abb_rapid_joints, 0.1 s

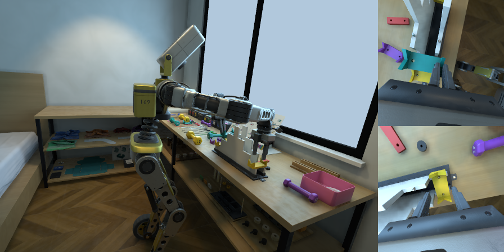R joints 84 55 -93 89 -93 83 27, 481 -309 116, -1 0 -100, 14 -99 0, 52. L joints 71 20 -75 105 -105 78 -1, 398 -55 166, 6 -42 -91, -99 -14 0, 7. Torso joints 411. Base. Camera -135 -1045 471, 29 92 -25, 96 -28 8
T_ROB_R: MoveAbsJ [84.0,55.0,-92.7,89.2,-93.2,82.6,26.7], vmax, fine, tool0;
T_ROB_R: g_MoveTo 51.8;
T_ROB_L: MoveAbsJ [71.3,20.3,-74.7,105.4,-104.7,77.7,-0.8], vmax, fine, tool0;
T_ROB_L: g_MoveTo 7.2;
Set_torso [411.1];
Set_base [0.0,0.0,0.0];

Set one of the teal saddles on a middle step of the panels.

T_ROB_L: MoveAbsJ [69.8,20.5,-75.8,105.0,-106.3,76.2,-1.5], vmax, fine, tool0;
T_ROB_L: g_MoveTo 0.0;
